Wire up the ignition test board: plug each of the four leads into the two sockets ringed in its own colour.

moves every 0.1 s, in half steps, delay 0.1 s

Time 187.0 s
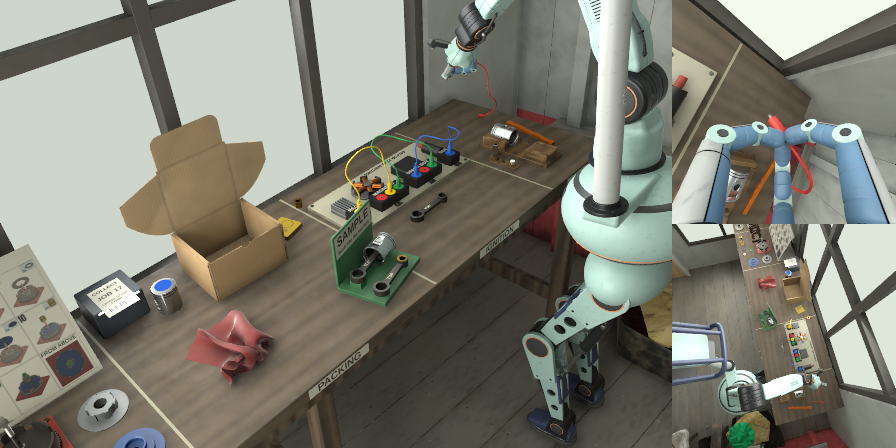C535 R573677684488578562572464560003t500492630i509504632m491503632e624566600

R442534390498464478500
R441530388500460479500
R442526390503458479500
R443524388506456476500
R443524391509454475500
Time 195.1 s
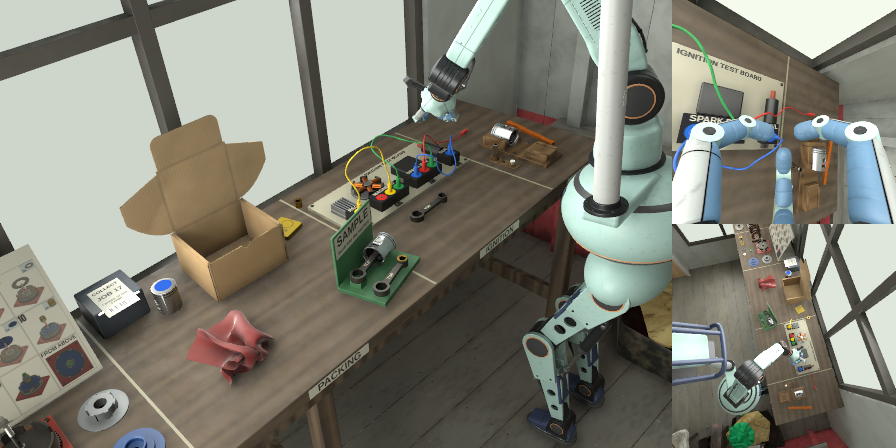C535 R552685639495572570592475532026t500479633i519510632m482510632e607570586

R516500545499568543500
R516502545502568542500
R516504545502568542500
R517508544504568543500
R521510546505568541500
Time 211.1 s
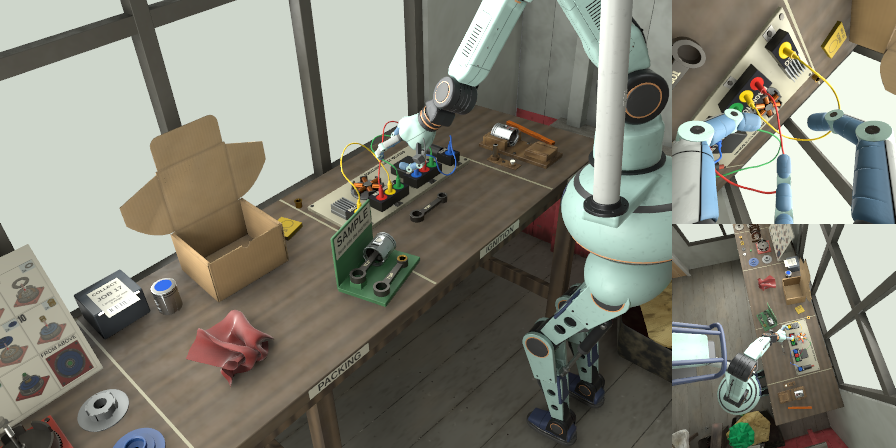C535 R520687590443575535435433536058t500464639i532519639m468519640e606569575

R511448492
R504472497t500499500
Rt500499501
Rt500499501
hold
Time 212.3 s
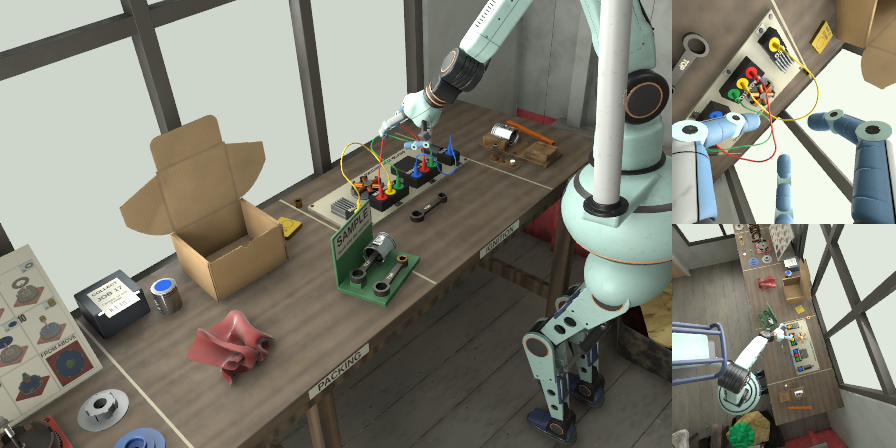C535 R522674588444575535434434536059t500462640i532519639m468519640e617564575

done
